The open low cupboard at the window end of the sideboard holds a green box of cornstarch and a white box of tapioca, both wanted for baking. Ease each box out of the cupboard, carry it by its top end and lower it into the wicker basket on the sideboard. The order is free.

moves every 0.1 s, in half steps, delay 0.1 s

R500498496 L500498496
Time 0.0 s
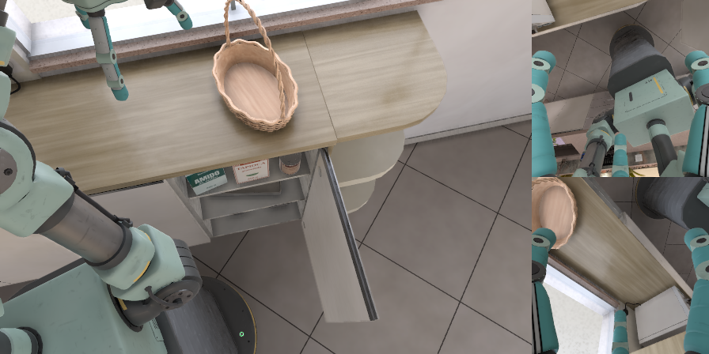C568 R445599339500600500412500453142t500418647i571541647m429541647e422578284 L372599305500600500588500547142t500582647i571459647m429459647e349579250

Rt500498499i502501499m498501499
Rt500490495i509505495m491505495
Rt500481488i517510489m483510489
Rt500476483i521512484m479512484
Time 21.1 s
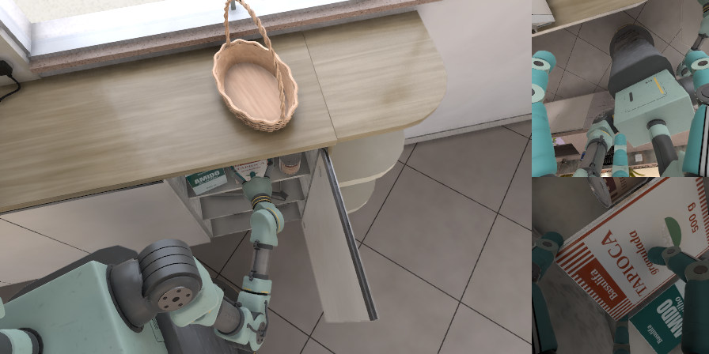C568 R477767367478537590420546461112t500425647i537521647m436540647e475748245 L372599305500600500588500547142t500582647i571459647m429459647e349579251

R499492493
R503482486500500500500
R510472469m516483504e510490474
R521464450e518480455
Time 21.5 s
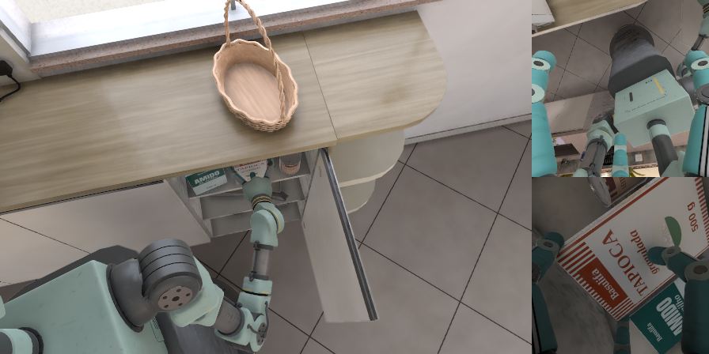C568 R477766365478538590420545461111t500427647i537521647m439542647e476748243 L372599305500600500588500547142t500582647i571459647m429459647e349579251

R532458426m513479503e526466432
R540452408m511477503e537452413
R545444397e542438402
R546434395i500501500m510476503e546426400
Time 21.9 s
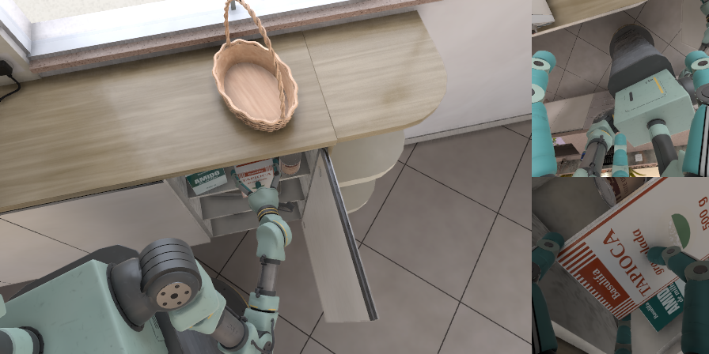C568 R483759351478538590420546461110t500426647i537521647m440542647e481740229 L372599305500600500588500547142t500582647i571459647m429459647e349579250

R549420406502498501500e554416411
R549410420502494501500e562410425
R549396440502492501500t501513502i501502500m509475502e566414447
R546384457502490501500e558434470
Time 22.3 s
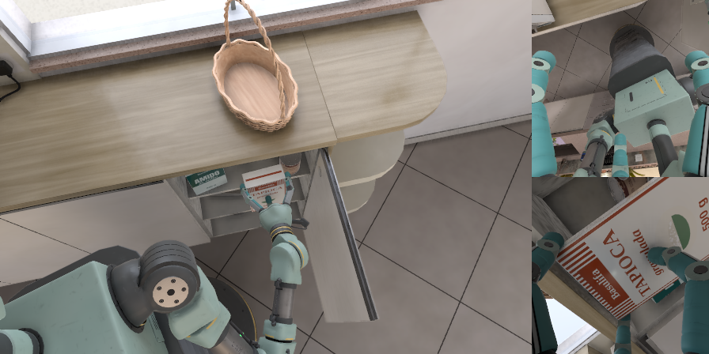C568 R492745337476538589421545459111t500426647i537522647m439541647e491726215 L372599305500600500588500547142t500582647i571459647m429459647e349579251

R544372474503488499500e549456495
R539364483503488499500e545474513
R530360491503490499500e549480527
R520358497502492501500t501513503i499498500m511477503e554484539
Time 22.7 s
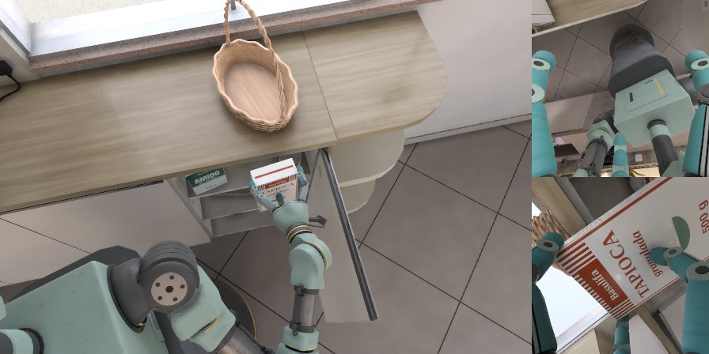C568 R499723333470538588424546454112t500426647i537523647m438540647e500719216 L372599305500600500588500547142t500582647i571459647m429459647e349579251

R511358501502492501500t501513503i500501500m511476503e560482549
R504356505502492501500e566480562
R498360508502492501500e570476573
R492362514502492501500e574474586
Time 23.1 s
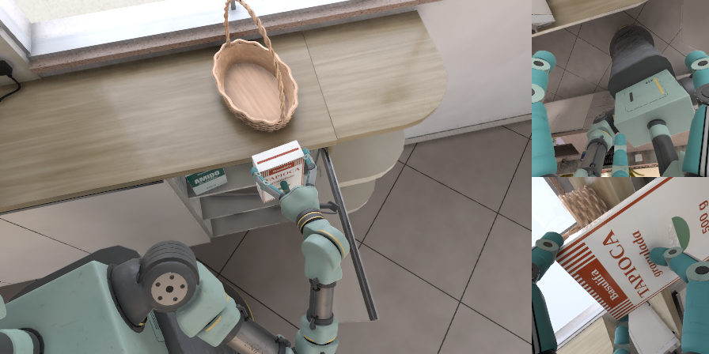C568 R500700334466538586426546450113t500426647i537524647m437540647e511715225 L372599305500600500588500547142t500582647i571459647m429459647e349579251

R484366521502490501500e576470602
R474368527502486501500e579456610
R458376539502486501500e576448624
R444386551503484499500e569442636
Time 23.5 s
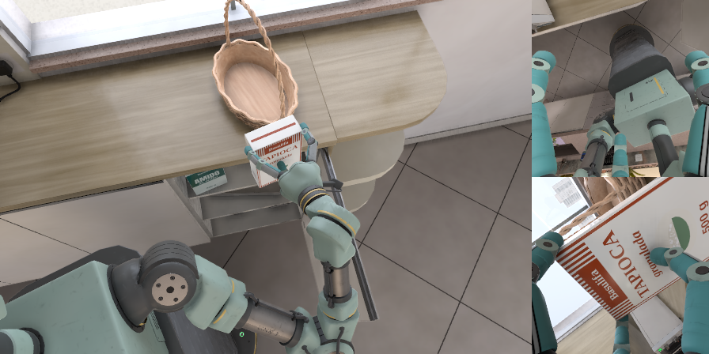C568 R496678339460538583430545445113t500426647i537524647m437540647e525707243 L372599305500600500588500547142t500582647i571459647m429459647e349579251

R429404562503486499500t501514503i499497500m511478503e555448645
R422422567503488499500t501514503
R414438574502492501500t501514503
R406450579502494501500t501514503
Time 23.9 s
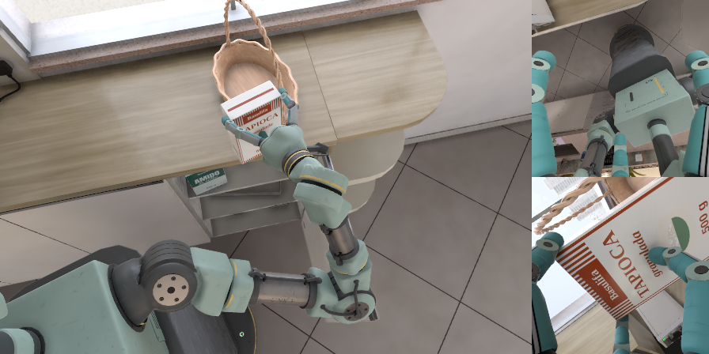C568 R484664351454538580434546440112t500426647i537522647m437540647e533696266 L372599305500600500588500547142t500582647i571459647m429459647e349579250

R405464585502498501500t501514503e508446626
R411474588503504499500t501513503e499454625
R423484586503510499500t501513503e492450610
R436494583503514499500t501513503e494446586
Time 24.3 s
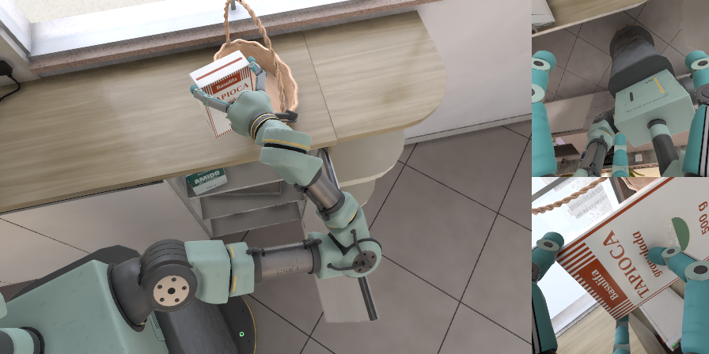C568 R468660367454538580434546441112t500426647i537521647m437540647e534686288 L372599305500600500588500547142t500582647i571459647m429459647e349579250

R449502579502520501500t501514502
R460508576502524501500t501514502
R472514571504526502500t501513502
R482516566503526499500t501513503
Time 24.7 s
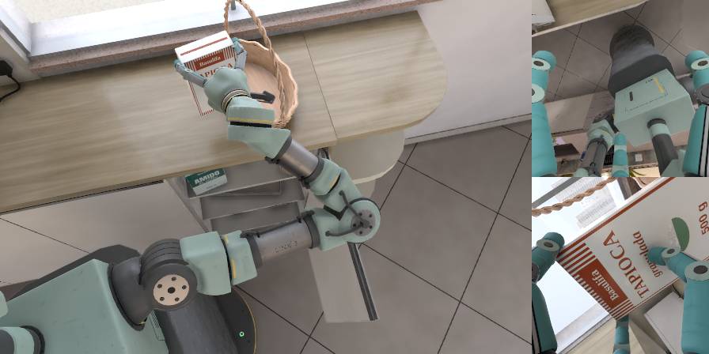C568 R461662381465538585427546449111t500426647i536521647m437540647e532676300 L372599305500600500588500547142t500582647i571459647m429459647e349579250

R490516556503526499500t501513503
R494514545503524499500t501513503
R498512533502518501500t502513503
R500506521502514501500t502513503
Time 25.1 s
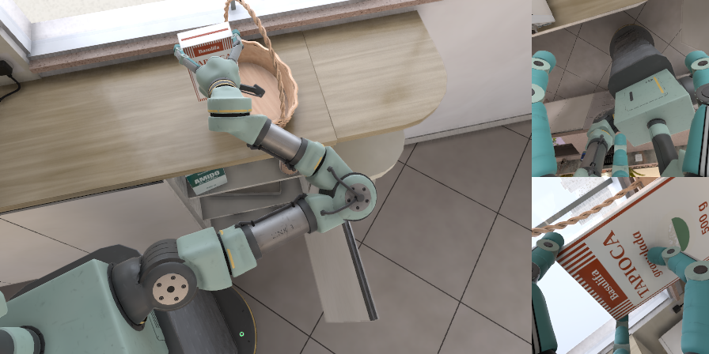C568 R460665391477538590421546460111t500426647i536521647m437540647e530670307 L372599305500600500588500547142t500582647i571459647m429459647e349579250

R501500510t502513503
Rt502513503
Rt502513502
Rt502513502
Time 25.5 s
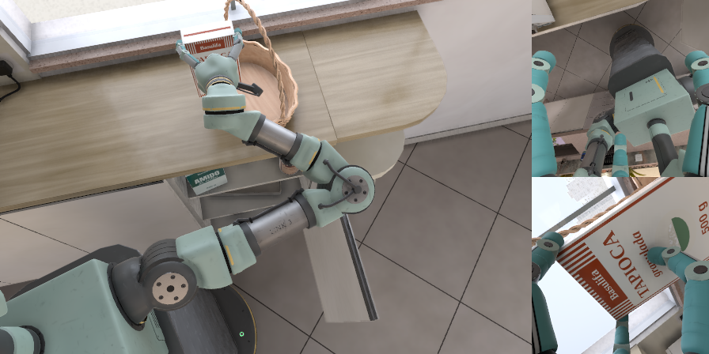C568 R460666393480537591419546463111t500426647i536521647m437540647e529669308 L372599305500600500588500547142t500582647i571459647m429459647e349579250

Rt502513502
Rt502513503
Rt502513503i500502500m511476503
Rt502513503i501500500m511478503
Rt502513503
R498492492t502513503i500499500
Rt502513503
Rt502513502
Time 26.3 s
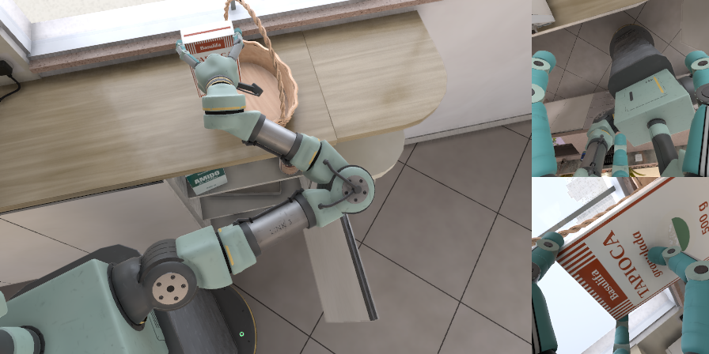C568 R460666393480537591419546463112t500426647i537521647m437540647e529669308 L372599305500600500588500547142t500582647i571459647m429459647e349579250

R498494495t502513502
Rt502513502
R501494498502502501500t502513503
R505494503503504499500t502513503
R512496511504508500500t502513503
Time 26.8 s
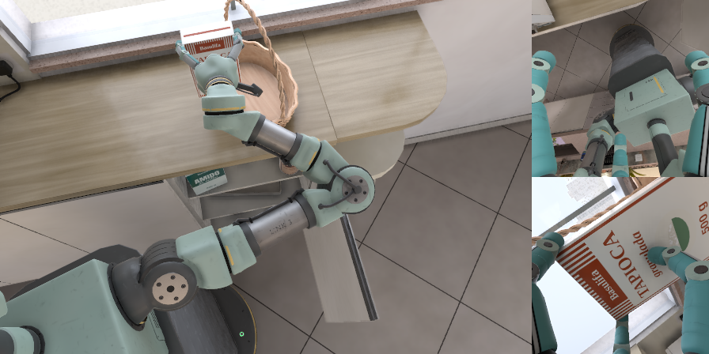C568 R460666393480537591419546464112t500426647i537521647m437540647e529669308 L372599305500600500588500547142t500582647i571459647m429459647e349579250

R521496521506514501500t502513503
R527496529508518502500t502513503i500502500m511477503
R533496536509522500500t502513502
R535496540509524500500t502513502
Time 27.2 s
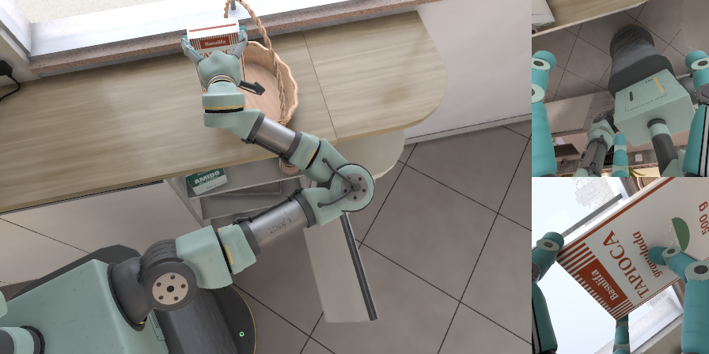C568 R464666397488535593416547472112t500426647i537522647m437540647e529668309 L372599305500600500588500547142t500582647i571459647m429459647e349579250

R535496540510524499500t502513502i500499500m511478503
R533498536510522499500t502513503
R528506532509518500500t502513503
R522516526507514499500t502513503i499501500m511477503
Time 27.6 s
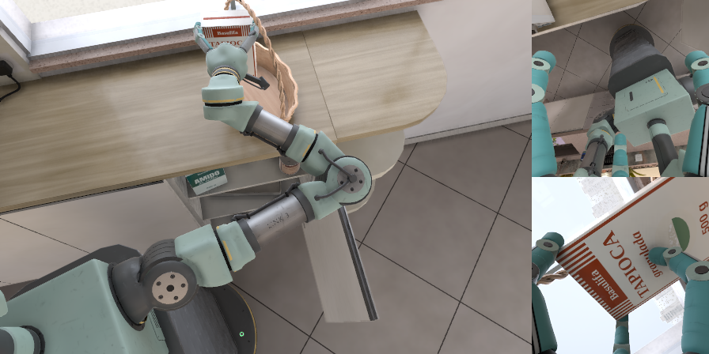C568 R471667405501530595414548485112t500426647i537522647m437540647e527666312 L372599305500600500588500547142t500582647i571459647m429459647e349579250

R515530518504508500500t502513503
R510538510t502513503
R508542507t502513503i500498500m511478503e502518492
R506544506t502513502i499500500m511477503e502518496 Le501502507
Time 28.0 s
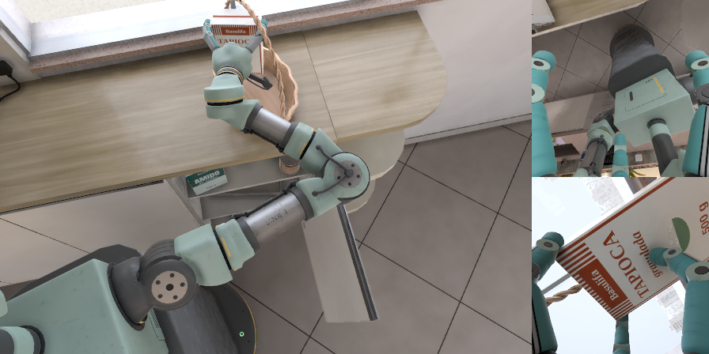C568 R474673409505528596413548490112t500426647i537523647m437540647e527667312 L372599305500600500588500547142t500582647i571459647m429459647e349579250

R505542507t502513502
R503540506t502513502
R503538506500498500500t502513503
R503534504t502513503
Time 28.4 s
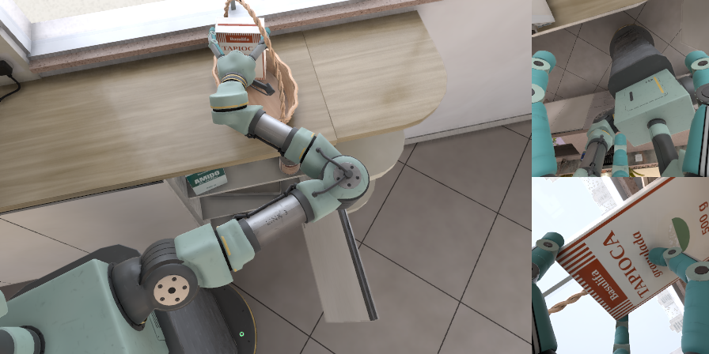C568 R475681411505528596413548491112t500426647i536523647m437540647e528669312 L372599305500600500588500547142t500582647i571459647m429459647e349579250

R504528502t502513503i499501500
R503520499t502513503
R503512499t502513502m512477503
R501506498t502513502
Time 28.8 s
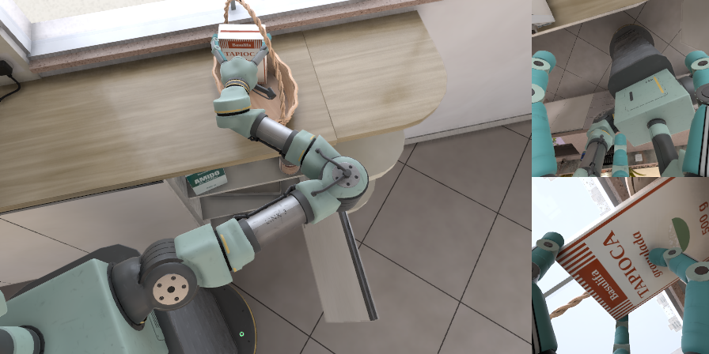C568 R476687412504529596413548490112t500426647i536523647m437540647e528670311 L372599305500600500588500547142t500582647i571459647m429459647e349579250

Rt502513502
Rt502513503
Rt502514503i501498500m511479503
Rt502514503
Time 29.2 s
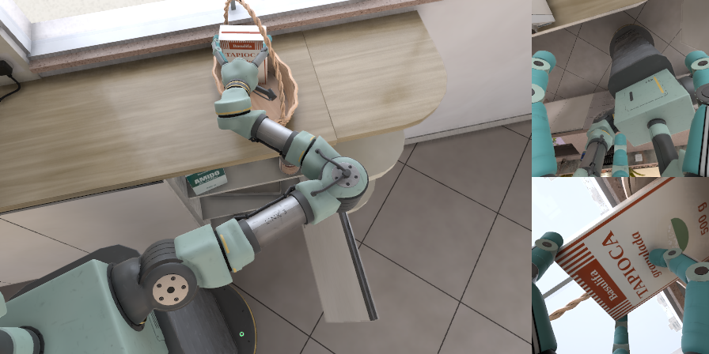C568 R476687412504528596413548490113t500425647i536523647m436539647e528670311 L372599305500600500588500547142t500582647i571459647m429459647e349579250

Rt502514503i501498500
R500494496t502514503
Rt502514503m512480503
Rt502514503
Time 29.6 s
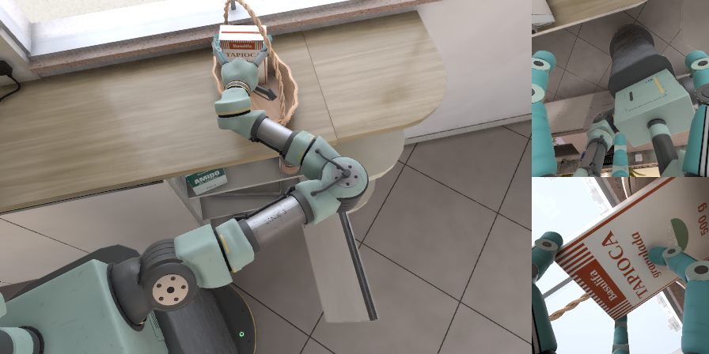C568 R476688412504529596413549490113t500425647i537522647m435539647e528670311 L372599305500600500588500547142t500582647i571459647m429459647e349579250

Rt502514503
R497496496t502510502i499501500m510487503
Rt500503501i500501500m503496501
Rt500499500i501500500m499500500
Rt500498500i502501500m498500501
R499496497t500497500i504502500m497500501
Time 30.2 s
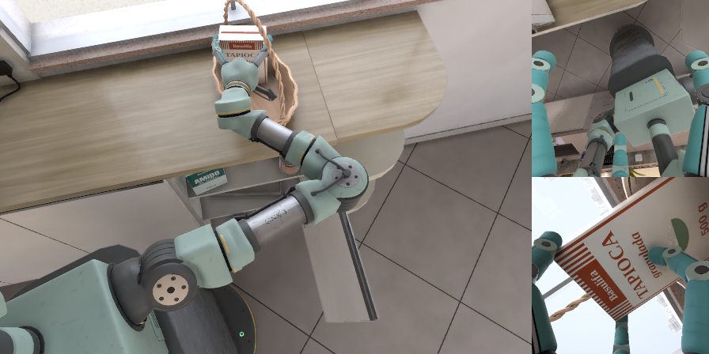C568 R476688412504529596413548490117t500423646i537522647m433541646e528670311 L372599305500600500588500547142t500582647i571459647m429459647e349579250

Rt500497500i506503500m497500501
Rt500495500i519511499m489505494
Rt500490497i528516500m484507490
Rt500492496i524514499m489505492
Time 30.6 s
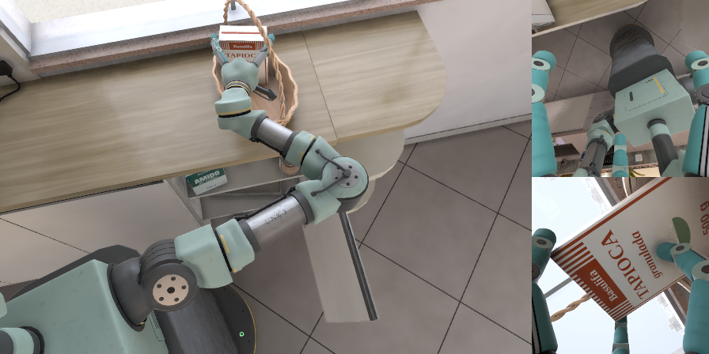C568 R476687412504528596413548490142t500415645i556532648m423545643e528670311 L372599305500600500588500547142t500582647i571459647m429459647e349579250

Rt500496498i516509498m497501498
Rt500503501m503498502
Rt500506503m505497504
Rm506497504
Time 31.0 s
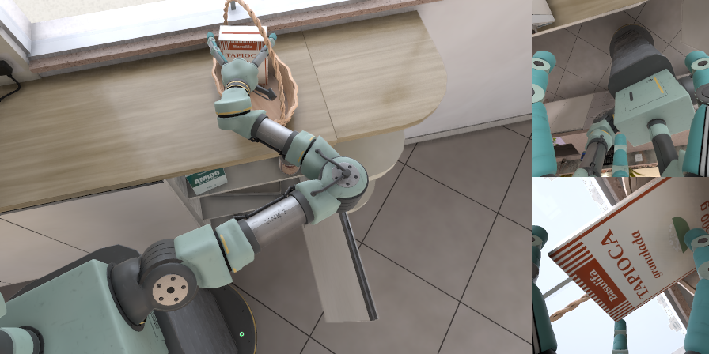C568 R476688412504528596413548490142t500414645i571541646m421545641e528670311 L372599305500600500588500547142t500582647i571459647m429459647e349579250

Rm506497504
Rm505497504
hold
R497496496
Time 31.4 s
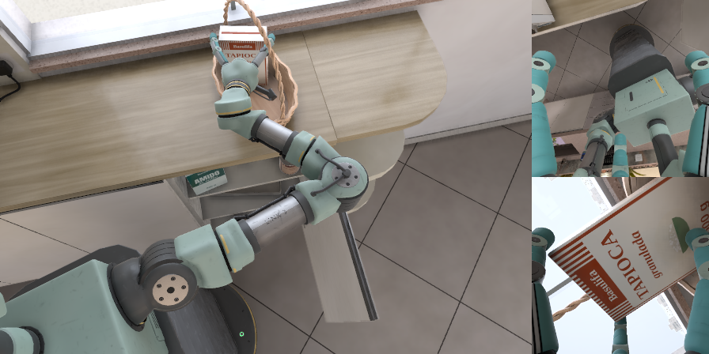C568 R476688412504528596413548490142t500417646i571541646m427542646e528670311 L372599305500600500588500547142t500582647i571459647m429459647e349579250

R493490496503496499500
R487482495504492500500
R482472492506488501500
R476462489508486502500
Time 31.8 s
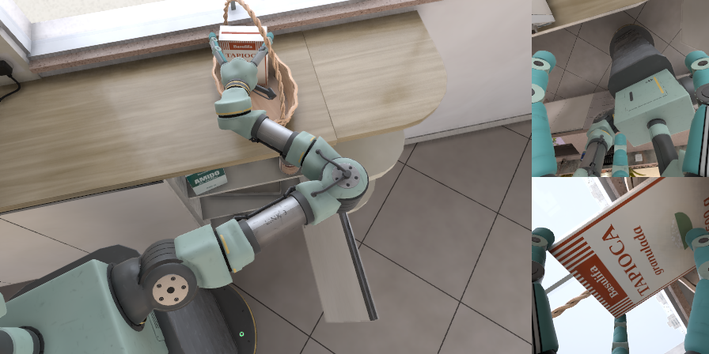C568 R474686412501527596413548488142t500417646i571541646m428542646e528671311 L372599305500600500588500547142t500582647i571459647m429459647e349579250

R464450487509482500500
R452446480507476499500
R436454467501472498500
R426466452494468499500
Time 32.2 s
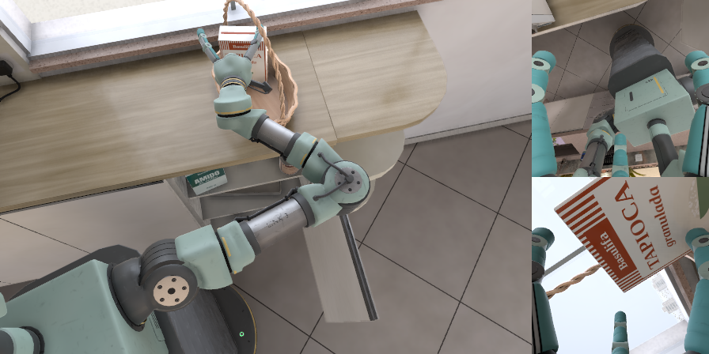C568 R467678410489523597415549479142t500417646i571541646m428542646e528672310 L372599305500600500588500547142t500582647i571459647m429459647e349579250

R431478439489468499500
R444488432488468498500
R461494430487468495500
R472494430489468496500t500497498i503502498m498501498
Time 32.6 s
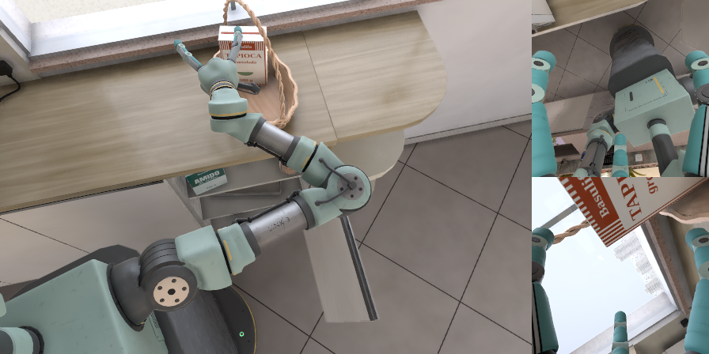C568 R456676399472530591422548460142t500417646i571541646m428542646e529674307 L372599305500600500588500547142t500582647i571459647m429459647e349579250

R483494431490468497500
R492496432492470498500e513530455
R500496434496472498500t500499500
R508496436498474499500
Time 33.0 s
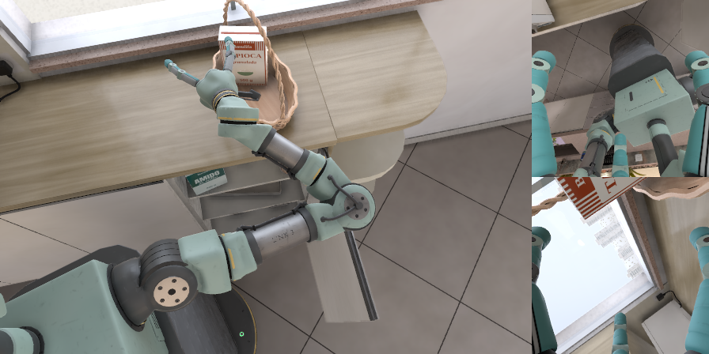C568 R454676388457535583431547444142t500414644i574543644m426543645e532679300 L372599305500600500588500547142t500582647i571459647m429459647e349579250

R514496437502476501500
R522498439502478501500
R528500440504482502500
R536502440505484503500
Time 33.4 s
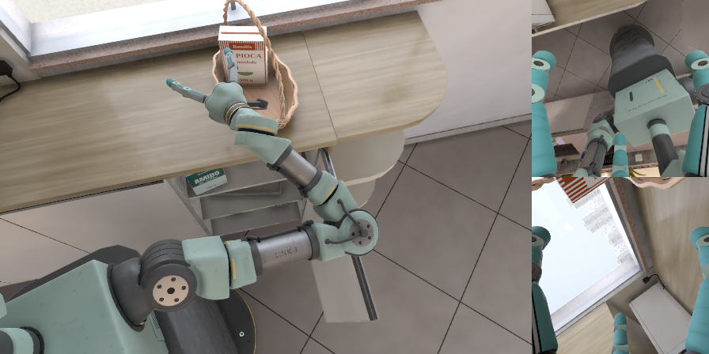C568 R457676377446534577439547436142t500414644i574543644m426543644e534687288 L372599305500600500588500547142t500582647i571459647m429459647e349579250

R541506438509486505500
R546512437510490508500
R556518435511494509500
R563526435511498509500
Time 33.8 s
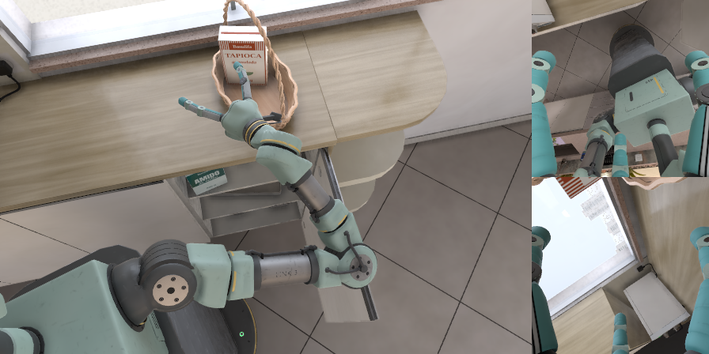C568 R465678367440528575441548435142t500414644i574543644m426543644e532698273 L372599305500600500588500547142t500582647i571459647m429459647e349579250

R572538432513504509500
R579550432513512509500
R583564432511518509500
R584574434509522505500
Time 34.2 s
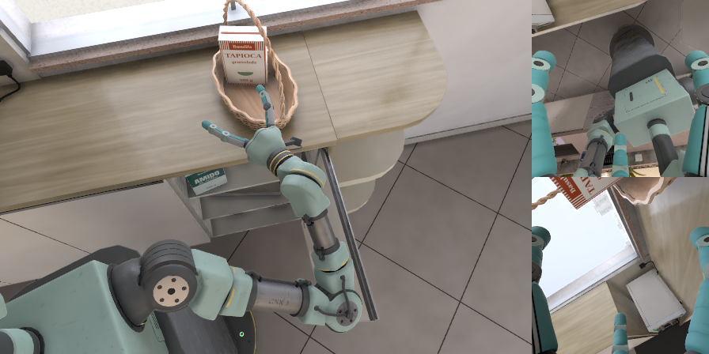C568 R478686356443519580435549442142t500414644i574543644m426543644e523713252 L372599305500600500588500547142t500582647i571459647m429459647e349579250

R580586441502526501500
R575594447493528496500
R565602456482528490500
R557608463475526488500
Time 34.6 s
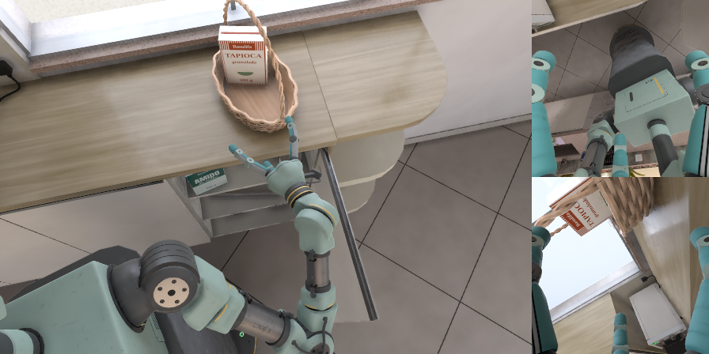C568 R492702347456521587427549452142t500414644i574543644m426543644e510723235 L372599305500600500588500547142t500582647i571459647m429459647e349579251

R546610471468524484500
R533608477463522484500
R520604481460520485500
R508602486459520487500e500496496
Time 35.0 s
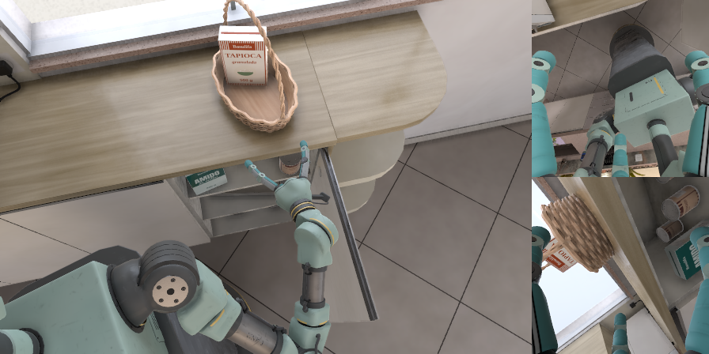C568 R499722343470542586425546452142t500414644i574543644m426543644e506722228 L372599305500600500588500547142t500582647i571459647m429459647e349579251

R498598487461518488500e501504507
R487596491461516488500e499514518
R477600492460514489500e498520529
R464606494459514491500e493528537
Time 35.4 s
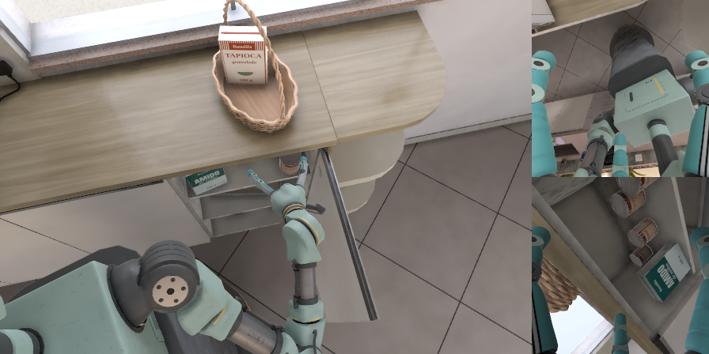C568 R498740342482562576423539450142t500414644i574543644m426543644e506724230 L372599305500600500588500547142t500582647i571459647m429459647e349579251

R453610495461514492500e484538546
R441612495463514493500e471550548
R430610494465512492500e458558548
R420606492471510495500e443562542
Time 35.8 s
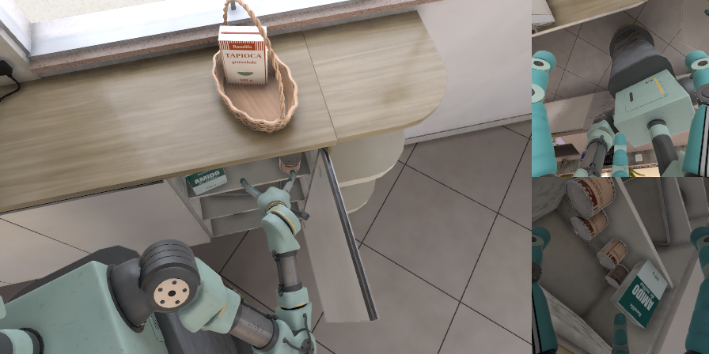C568 R489760341491578561420531448142t500414644i574543644m426543644e501732237 L372599305500600500588500547142t500582647i571459647m429459647e349579251

R410598489477504496500e427562528
R402586487488498498500e415556510
R396564482500490500500e414542482
R398540478512482502500e425522458
